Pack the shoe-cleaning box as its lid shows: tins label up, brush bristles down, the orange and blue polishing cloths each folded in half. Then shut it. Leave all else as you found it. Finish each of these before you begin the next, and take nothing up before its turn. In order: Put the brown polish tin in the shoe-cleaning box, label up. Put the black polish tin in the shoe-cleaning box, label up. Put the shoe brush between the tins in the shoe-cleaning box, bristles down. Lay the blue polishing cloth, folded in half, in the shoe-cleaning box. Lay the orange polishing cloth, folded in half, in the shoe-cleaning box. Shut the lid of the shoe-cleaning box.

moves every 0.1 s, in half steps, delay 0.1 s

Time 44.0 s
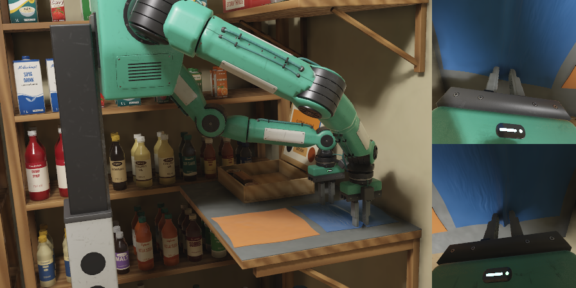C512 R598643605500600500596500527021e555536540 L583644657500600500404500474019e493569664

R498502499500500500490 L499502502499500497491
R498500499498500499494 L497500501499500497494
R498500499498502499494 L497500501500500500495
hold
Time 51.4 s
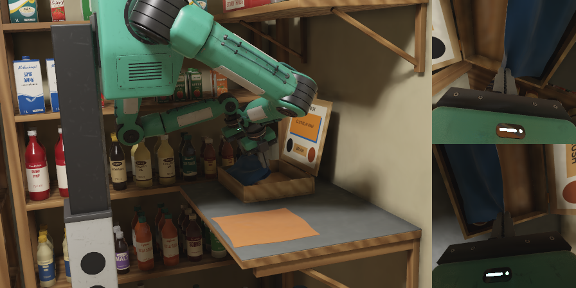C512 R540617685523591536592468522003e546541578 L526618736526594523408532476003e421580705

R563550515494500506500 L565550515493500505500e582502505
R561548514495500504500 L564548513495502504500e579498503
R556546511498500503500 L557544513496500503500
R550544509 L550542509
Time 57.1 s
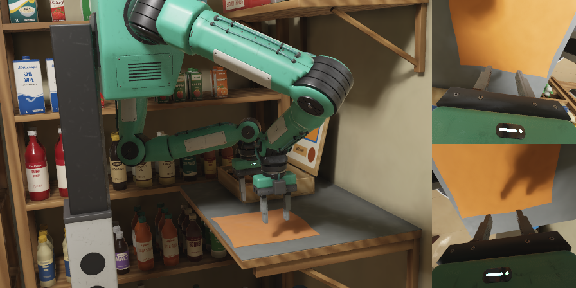C512 R534629587500600500597500523051e550529507 L522630637500600500403500477050e431587652

hold
hold
R498516499500498500500 L495518504500498500500
R498536499500496500500 L493538505
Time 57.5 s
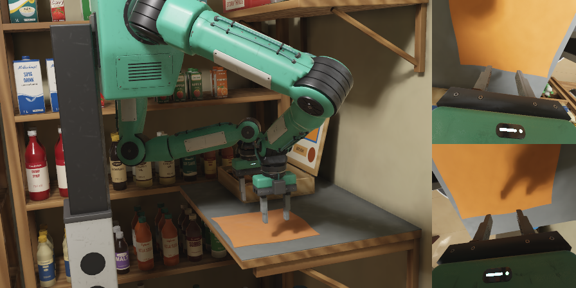C512 R534630587500600500597500523051e550530507 L522631638500600500403500477050e431587652

R498544499500496500500 L491546504500496500500
R498542499500496500500 L491546504
R498532499 L492536502500498500500
R497522501 L496522503
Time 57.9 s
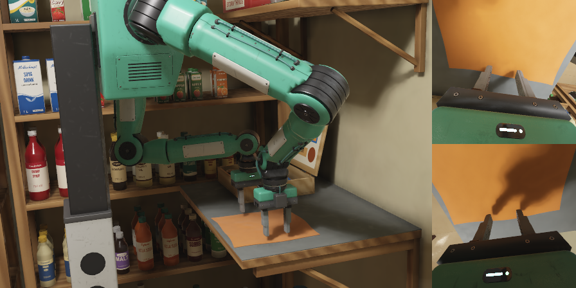C512 R535639587500600500596500526051e549534509 L520641638500600500403500475050e429587653

R497516501 L499516502
R498514499 L498514499
hold
R497506501500500500497
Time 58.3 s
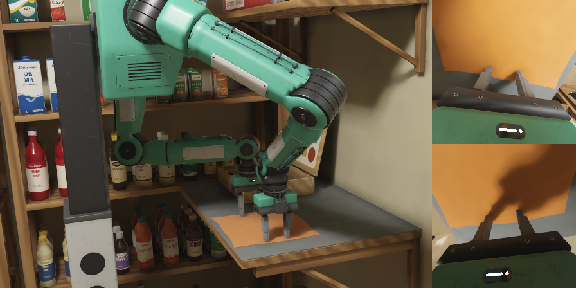C512 R534642587500600500596500527051e548536510 L520644638500600500403500474050e429587653

hold
hold
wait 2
R500504500 L497506501498500499500
R500504500500500500492 L497506501497500501490
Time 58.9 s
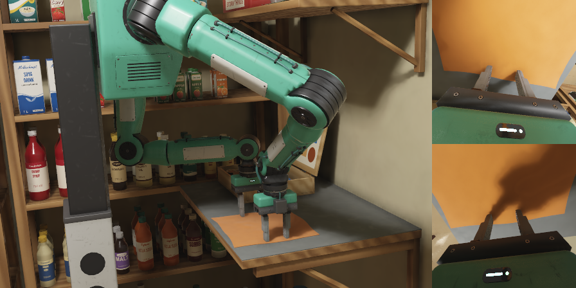C512 R534642587500600500596500527048e548536510 L520644638499600500403499474050e429587653

L497506501499498502500
R499504502500500500490 L497504501500498500490
R497504501500500500490 L496504500500500500491
R497504501500500500490 L496504500500500500490
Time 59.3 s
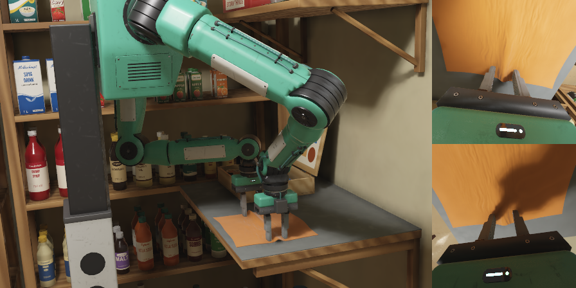C512 R535642587499600500596501527032e548536511 L520644638498600500404498474032e430587653

R497504501500500500490 L496504500498500499490
R498504499500500500490 L497504501498500499490
R498504499500500500490 L497504501500500500490
R498504499500500500491 L497504501500500500491
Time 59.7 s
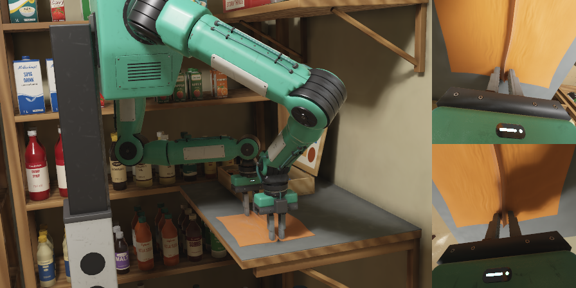C512 R535642587499600500596501527013e548536511 L520644638499600499404499474014e429587653

hold
R497504501500500500495 L497504501500500500495
hold
hold
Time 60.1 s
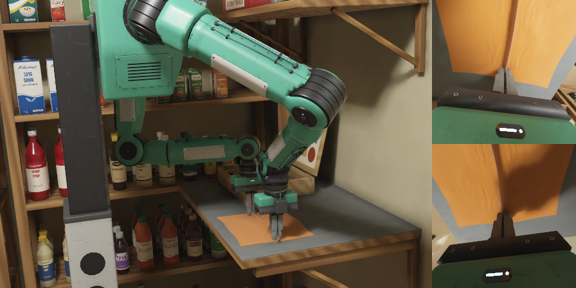C512 R534642587499600500596501527002e548536510 L520644638499600500404499473003e429587653

R498502499 L497504501
hold
L497502501
R497500501
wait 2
R497474501501500494500e506486494 L497474501501502494500
R497446501503500486500 L497444501503502486500e478498495
R498418503505500480500 L497416498505500480500
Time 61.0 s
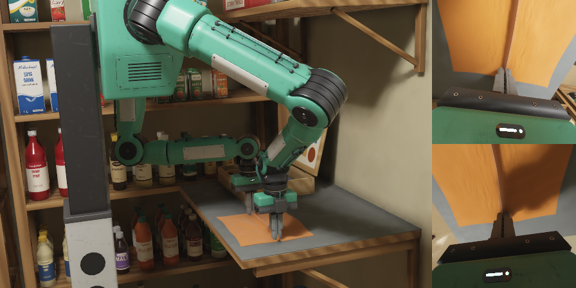C512 R534640587501600501596499527002e548535510 L520642638500600500403500474003e428587653

R494400503505500478500 L495398497504500477500
R496390503505500478500 L496390500502500476500
R499388506505500478500e507460479 L495388504500500475500e479496500
R496394519507500479500e514468496 L494396519499500477500e484498505
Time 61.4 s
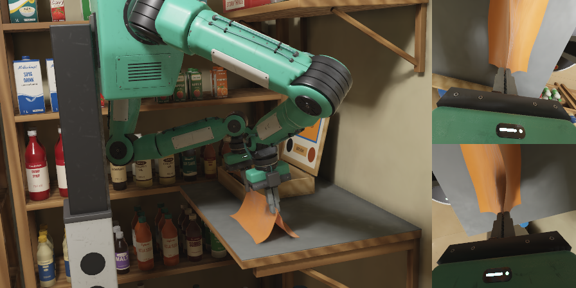C512 R534620587517598505595482526002e549528503 L520621638517598503405517474003e422587653

R494412536507500483500e517484519 L492412539501500482500e489500516
R488444571509500489500e524508555 L487444573504498489500
R484474603510498494500e526528588 L484474603507498495500
R481492620512498500500e523534602 L481492620508498498500
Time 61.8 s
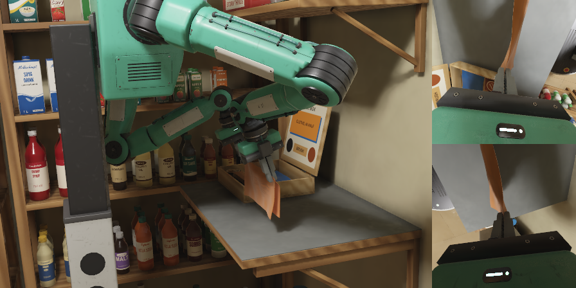C512 R533601595529595511592469525002e552524507 L518602646531595504408530474003e418587657

R480496626512498500500 L479498623510498499500
R478498621512498500500 L479502619512498500500
R478498621513498501500 L479500619512498500500e476490567
R480498617513496501500 L479500616512498500500e477488562
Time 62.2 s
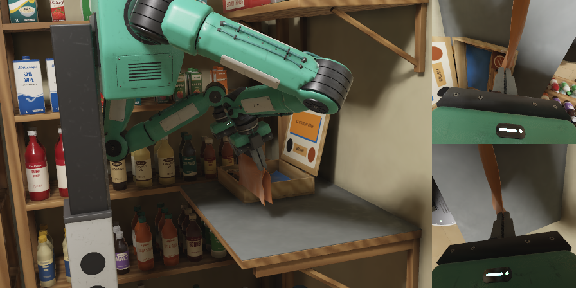C512 R529600622529594520591467523002e556533531 L515601673531594511409533475003e412586672

R479498619513496501500 L479500619512498500500e476484564
R479500619512498500500 L482498618512498500500e478482561
R480500622513498501500 L481498620512498500500e478480561
R482498618514498499500 L480500617512496500500e478480556
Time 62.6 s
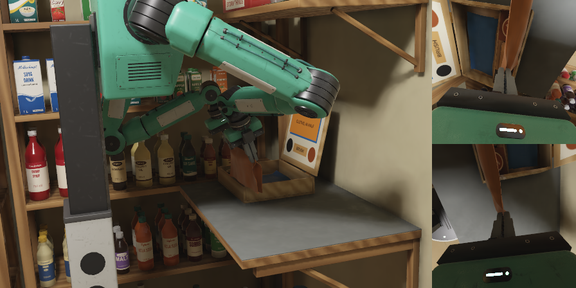C512 R524600649528592528591465522002e554538553 L510601700531593519409535477003e406582686

R486500616513498498500 L484502615510496499500e483480555
R502512599511496501500 L502512599509498500500e502486545
R523526577 L523526577e526496535
R549540548503498504500 L549538548501500503500e550506526
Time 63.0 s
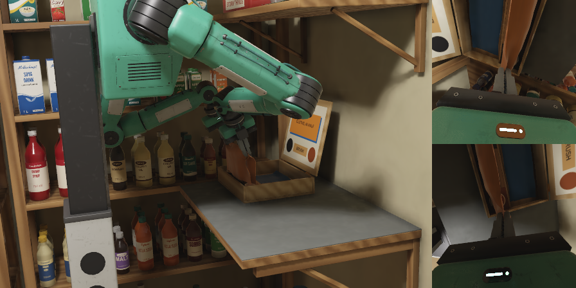C512 R522602675527589537591464521002e548541572 L508603725530592525410536477003e403578698

R566552525500500504500 L565548527498500503500e567512515
R575556514498500503500 L570552518495500504500e575512510
R573556513498498503500 L571554517495500504500e577510509
R569556516497498505500 L569554516495500504500e578508507
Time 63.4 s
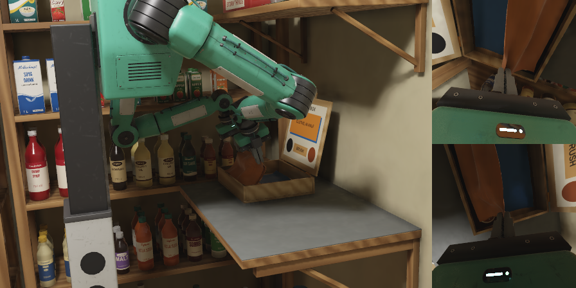C512 R535612684524590536592467521002e546542576 L521614734528593524409533477003e417580702

R566554516494500506500 L567552515494500503500e578504507
R567550515494500506500 L565550515493500505500e580500508
R563546515497500505500 L563548515493502505500e579496505
R558544512498500503500 L558544512
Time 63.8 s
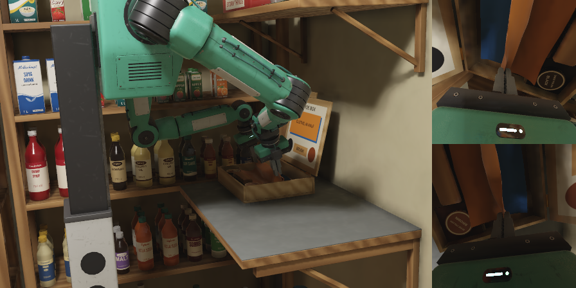C512 R550625688519593533593472523002e543543582 L536627739523595519407528475003e434581704

R551540510 L551538510499500502500
R543534510 L543532510
R533528507500500500506 L535524508500500500510
R523516504 L525516505501500498506
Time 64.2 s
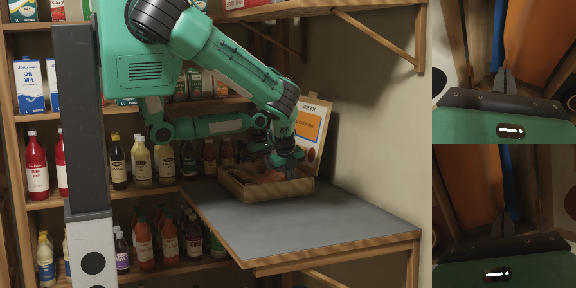C512 R562635692517593532594475524002e537544590 L548636742521596517407525475003e447580705

R513506501501500498511 L515506502501500498505
R507500499 L507498499
R504494497 L504492500500500500505
R507484499 L507484499
